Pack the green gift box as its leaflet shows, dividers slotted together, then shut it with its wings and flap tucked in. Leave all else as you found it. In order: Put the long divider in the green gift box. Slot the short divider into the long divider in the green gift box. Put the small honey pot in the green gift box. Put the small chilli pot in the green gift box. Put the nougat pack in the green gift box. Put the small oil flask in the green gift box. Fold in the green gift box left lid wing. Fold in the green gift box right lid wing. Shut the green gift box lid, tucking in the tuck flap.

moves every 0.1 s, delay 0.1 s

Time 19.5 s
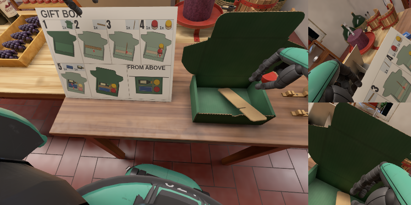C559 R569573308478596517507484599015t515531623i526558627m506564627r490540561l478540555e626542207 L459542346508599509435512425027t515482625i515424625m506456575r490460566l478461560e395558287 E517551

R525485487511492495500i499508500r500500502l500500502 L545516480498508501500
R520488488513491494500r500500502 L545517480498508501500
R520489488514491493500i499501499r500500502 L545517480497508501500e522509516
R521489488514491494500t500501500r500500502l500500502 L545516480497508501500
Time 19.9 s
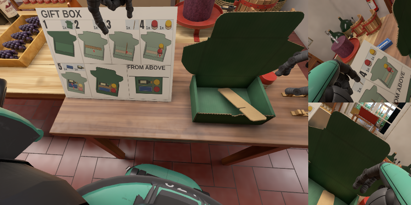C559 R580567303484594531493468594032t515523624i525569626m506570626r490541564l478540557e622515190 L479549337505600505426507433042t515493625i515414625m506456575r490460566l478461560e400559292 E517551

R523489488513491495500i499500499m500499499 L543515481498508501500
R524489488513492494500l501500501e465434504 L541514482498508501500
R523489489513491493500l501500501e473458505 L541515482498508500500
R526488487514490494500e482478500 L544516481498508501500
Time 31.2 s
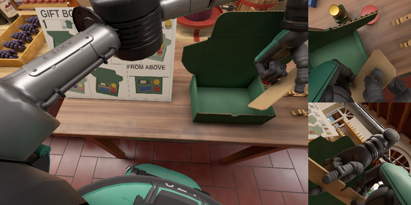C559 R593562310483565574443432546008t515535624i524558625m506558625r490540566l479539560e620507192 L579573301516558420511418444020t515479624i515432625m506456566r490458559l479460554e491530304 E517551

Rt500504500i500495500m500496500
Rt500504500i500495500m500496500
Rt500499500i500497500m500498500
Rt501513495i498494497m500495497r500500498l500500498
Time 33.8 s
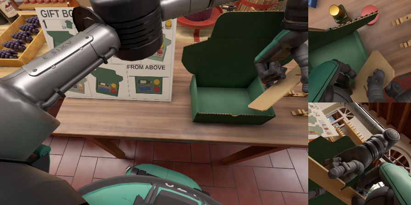C559 R593563310483565574443432546000t516541623i525552625m508553624r490543556l478542551e620507192 L579573301516558420511418444046t515496624i515412625m506456573r490458562l479462557e491530304 E517551

Lr500500502
Lr500500502l500500501
Ll500500501
Lr500501501l500500501
hold
Lr500501501
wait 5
R500500499
R502503496
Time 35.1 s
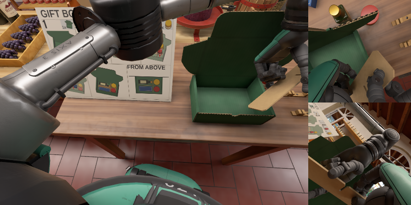C559 R593563310483565574443432546000t516541623i525552625m508553624r490543556l478542551e620507192 L579573301516558420511418444046t514495624i515412625m506456574r490460566l479461559e491530304 E517551

R504507491
R506510487
R507512485
R507512486
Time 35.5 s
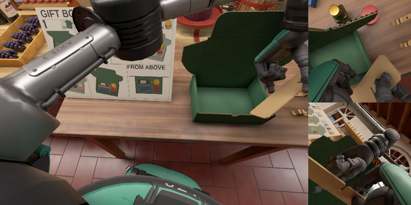C559 R595566305483565574443432546000t516541623i525552625m508553624r490543556l478542551e619506191 L579573301516558420511418444046t514495624i515412625m506456574r490460566l479461559e491530304 E517551

R507511488
R504507493
hold
hold
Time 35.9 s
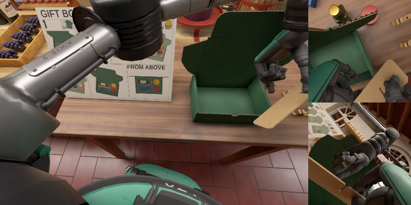C559 R597570301483564575443432546000t516541623i525552625m508553624r490543556l478542551e619504190 L579573301516558420511418444046t514495624i515412625m506456574r490460566l479461559e491530304 E517551

hold
hold
L492491500506504499500t500497500i500504500e490488507
L485484500513508498500t500491500i500510500e480477512
L481480501516509498500t500488500i500513500e478476512
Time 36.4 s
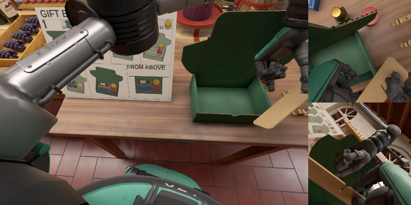C559 R597570301483565574443432546000t516541623i525552625m508553624r490543556l478542551e618504190 L577571301514562423508422438043t514494624i515414625m506456574r490460566l479461559e489528306 E517551

R499499499 L481480500515510498500t500489500i500512500e480478509
L481481500515510498500t500490500i500512500
R500498500499500500500 L482482501516510498500t500491500i500511500
R498489502495504500500 L481484501516510498500t501491500i500505500
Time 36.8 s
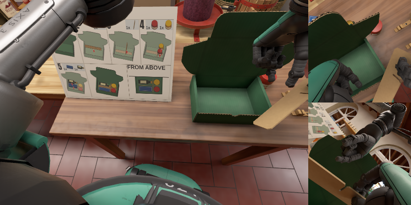C559 R597570301483565574443432546000t516541623i525552625m508553624r490543556l478542551e619504190 L569564302506578438496438421021t514480624i515430625m506456574r490460566l479461559e480518310 E517551

R496479503490510501500 L480486501515510498500t501495500i500502500
R491481505488512502500 L479489501515510498500t501498499i501505499r500500499
R487489507488512502500 L479493501516510499500t500499500i500502500r500500501e481491504
R488497509488513501500 L482497502516510499500r500500501
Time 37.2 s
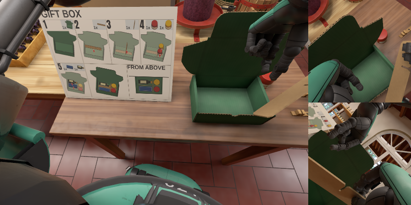C559 R595564303491575566451439562000t516541623i525552625m508553624r490543556l478542551e615498188 L560559303501591458481459411012t515473624i516436625m506456574r490460565l479461559e471511313 E517551

R490503507488513501500t503532483m497484491 L486498502515510498500t500495499i500503499m500500499r500500499l500499499
R491505503490510502500 L489500501511508499500t500497500i500501500m500500501r500500499l500499500
R490505503493506501500 L492501501508505499500t500497499i500503499m499500500
R490505506495504500500 L493501501507504499500t500501501i500498501m500500501r500500501l500500501
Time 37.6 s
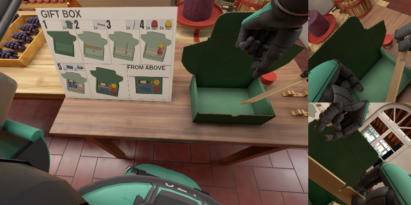C559 R591565305499584554464449578000t516541623i525552625m506552624r490543556l478542551e617510182 L554559305499597476469477408008t515470624i515437625m507456574r490460565l479461559e463508314 E517552

R491505507495504500500 L493501501507504499500t500499500i500501500
R491507507494506500500 L492502501507505499500t500502501i500498501
R488512508491509500500 L488504502511507499500t500500501
R485516510489512501500 L484507503514508499500
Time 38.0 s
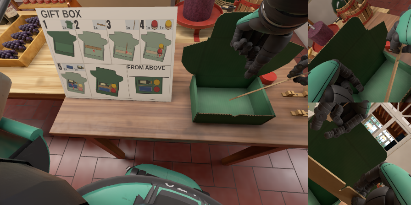C559 R587569308502589546471456585000t516541623i525552625m506552624r490543556l478542551e621522185 L551560306500599488462488408009t515471624i516437625m507456574r490460566l478461560e460507314 E517551

R485516511488513502500 L482508503516509498500t500499500
R487518510488513501500 L482508504516510498500
R487524509488513501500 L482508503516510498500e479495500
R487530508488512501500 L482508503515510498500e479495499
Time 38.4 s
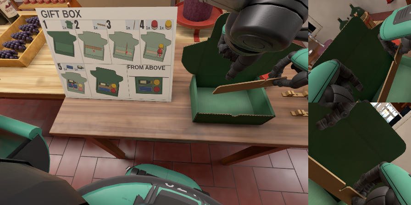C559 R581577311507596529489472595000t516541623i525552625m506552624r490543556l478542551e626531200 L543563308502599511449511415009t515470625i516436626m507456574r490460566l478461560e452506315 E517551

R491531507488511501500 L482508504516510498500
R495526504490510501500 L482509504516509498500
R498514501 L483509503515509498500
R500504500498502500500 L486507502512508499500
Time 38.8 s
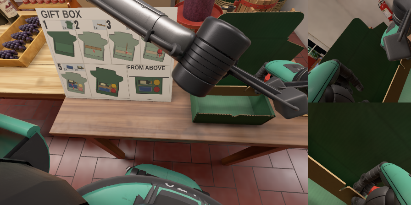C559 R577590313508599512505488599000t516541623i525552625m506552624r490543556l478542551e626541215 L536567311509594533438531428009t515470625i516436626m507456575r490460566l478461560e443505314 E517551

L492504501507504500500
L497501500502501500500
L500500500
hold
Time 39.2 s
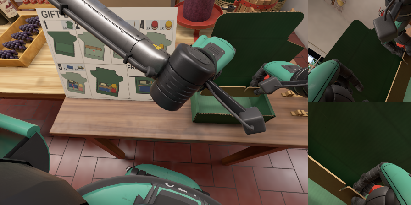C559 R578590313508599511506489599000t516541623i525552625m506552624r490543556l478542551e626542216 L533568311512591541434538435009t515470625i516436626m507456575r490460566l478461560e439506314 E517551

R500502500 L503502501
R500508499500500499500e500499502 L510509502
R500516499499501499500 L519517504500501500500e522507504
R501522500e500503502 L525522506e527510504
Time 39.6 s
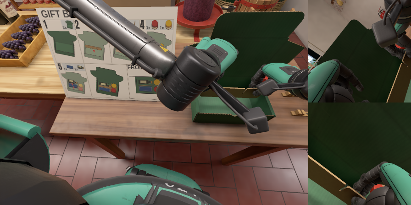C559 R578592313509599511506489599000t516541623i525552625m506552624r490543556l478542551e626542217 L536571312511591540434537435009t515470625i516436626m507456575r490460566l478461560e441507315 E517551

R500524500e498507501 L525524506e527513505
R500519499 L519526504e522517504
R499515499t502532483m498485491 L511528503e516516503
R499513499 L505529501
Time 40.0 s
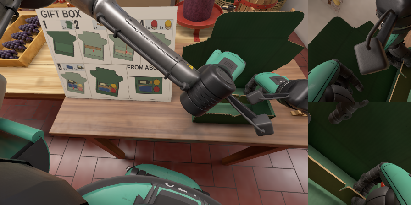C559 R578601313509599510507489599000t516541623i525552625m506553624r490543556l478542551e625544217 L545582314511591540434537435009t515470625i516436626m507456575r490460566l478461560e452512316 E517551

R499509500 L502527500
R500506500 L500525499
L500518500
L499510500
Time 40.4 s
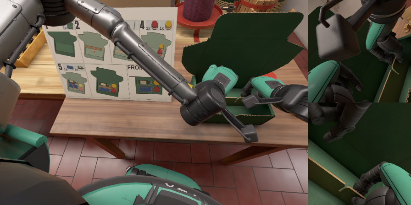C559 R578605313509599510506489599000t516541623i525552625m508552624r490543556l478542551e625546218 L546593315512591540434537435009t515470625i516436626m507456575r490460566l478461560e457520318 E517551

hold
hold
L500504500e502499500
L500509499
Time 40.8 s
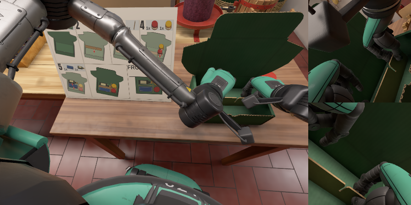C559 R578605313509599510506489599000t516541623i525552625m508552624r490543556l478542551e625546218 L546595315512591540434538435009t515470625i516436626m507456575r490460566l478461560e457522318 E517551

L500511499
L500511500
L500512500
Rm496484490 L500512500
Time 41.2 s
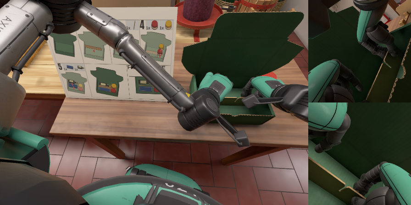C559 R578605313509599510506489599000t516541623i525552625m508552624r490543556l478542551e625546218 L546599314512591540434538435009t515470625i516436626m507456575r490460566l478461560e458524318 E517551

L500512500
L501511500e504504500
L500507500
hold
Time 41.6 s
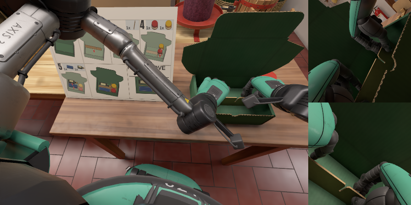C559 R578605313509599510506489599000t516541623i525552625m508552624r490543556l478542551e625546218 L546604314512591540434538435009t515470625i516436626m507456575r490460566l478461560e460527318 E517551

L500500500
hold
Rt501525488i496489495m498488493
R501501500t500509497i498496499m499496498
R501500500t500499500i500501500m499500500
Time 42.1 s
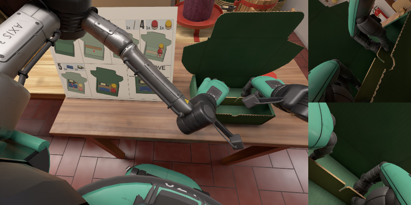C559 R578605313509599510506489599000t516540623i524552625m509553624r490543556l478542551e625546218 L546605314512591540434538435009t515470625i516436626m507456575r490460566l478461560e460527318 E517551

Rt500499500m499501500
Rt500499500i501502500m500502500
Rt500498500i501502500m500502500
R500498499t499495500i500506500m500506500r500499501l500499501
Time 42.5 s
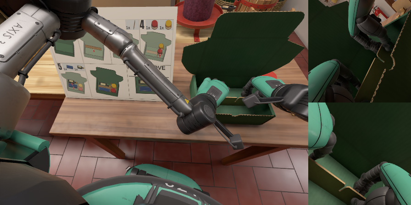C559 R578605313509599510506489599002t517538624i525555625m508555625r490543556l478542551e625546217 L546605314512591540434538435009t515470625i516436626m507456575r490460566l478461560e460527317 E517551

R500488499t499492500i499507500m499507500r501497503
R500476500501499500500t499495500i499506500r500498506l501498505
R500470500501493499500m499503500r500499504l501499504
R502470500502486498500r500500503
